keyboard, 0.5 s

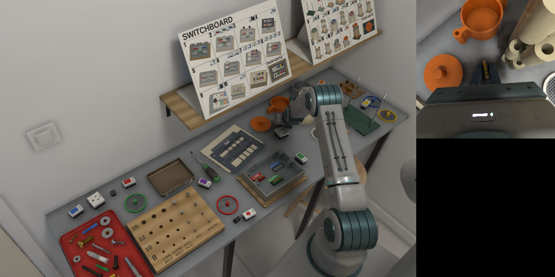R 354 1163 1170, 0 81 59, 100 1 -2, 16. Base. Camera 1182, 0 74 68, 100 0 0

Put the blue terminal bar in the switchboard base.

> r3 s1 x16
